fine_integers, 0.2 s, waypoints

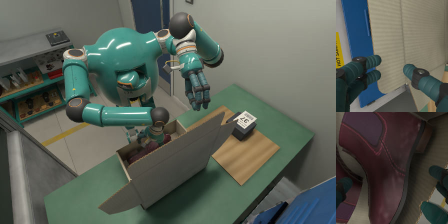R 488 -41 119, -13 -21 -97, -80 -56 23, 109, tips 0 -64 145, 12 57 147, -12 69 144. L 612 99 457, 73 -11 -67, -67 4 -74, 29, tips 0 24 145, 12 -22 147, -12 -23 147. Base. Camera 886 -110 808, -61 25 -75, 41 91 -3
48820,-4117,11881,25761,-13144,-236,10936,0,-6350,14504,1151,5726,14700,-1151,6864,14418,61194,9937,45678,-16716,18375,-8569,2940,0,2392,14530,1151,-2244,14676,-1151,-2272,14660,0,0,0

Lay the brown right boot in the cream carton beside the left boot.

49591,-3926,14930,27209,-13174,389,10496,0,-5919,14584,1151,5760,14702,-1151,6416,14531,62205,9945,47175,-19077,17640,-9864,2982,0,2389,14556,1151,-2280,14686,-1151,-2307,14669,5,-2,0
